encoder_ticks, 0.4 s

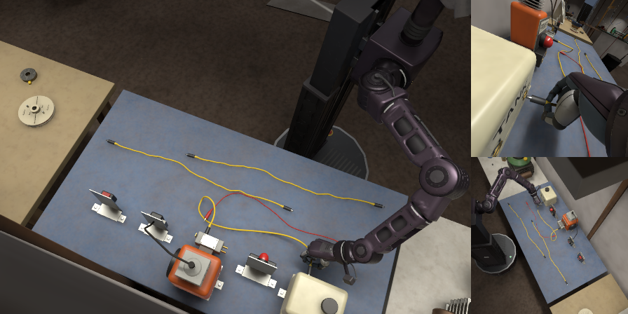R joints 107 25 130 91 1 30 -49, 241 -594 49, 6 -33 -94, -98 -19 1, 0, tips 13 29 91, 16 44 92, 6 38 54, -8 35 48, -18 35 44. Torso joints 637. Base. Camera 179 -891 1197, -27 32 -91, 74 68 2
3267,2329,3522,3087,2061,2385,1491,0,13,29,91,16,44,92,6,38,54,-8,35,48,-18,35,44,637,0,0,2048

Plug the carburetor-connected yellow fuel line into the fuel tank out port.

3262,2339,3522,3064,2060,2398,1488,0,15,34,89,17,40,90,6,38,54,-8,35,48,-18,35,44,637,0,0,2048
